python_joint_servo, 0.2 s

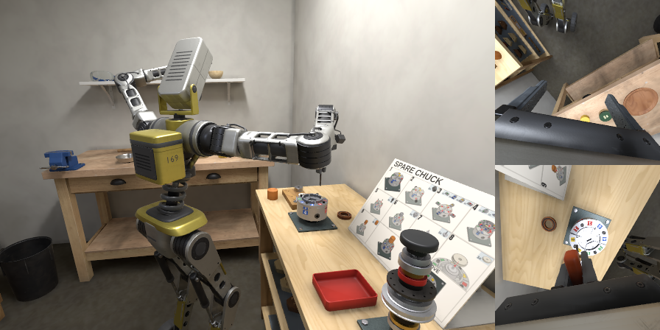R joints 72 89 -57 110 96 -103 -55, 342 -432 211, 0 2 -100, -97 23 0, 15. L joints -3 131 30 101 136 -101 29, 331 316 410, 0 0 -100, 0 100 0, 110. Torso joints 432. Base. Camera -552 -799 509, 74 60 -28, 62 -78 -3
right.servo_j([1.250, 1.554, -0.997, 1.921, 1.671, -1.802, -0.954])
right.gripper.move(0.015)
left.servo_j([-0.060, 2.294, 0.531, 1.765, 2.382, -1.766, 0.505])
left.gripper.move(0.110)
torso.move(0.432)
base.move(0.000, 0.000, 0.000)

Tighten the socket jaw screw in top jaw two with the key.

right.servo_j([1.237, 1.526, -0.977, 1.911, 1.665, -1.821, -1.426])
right.gripper.move(0.000)
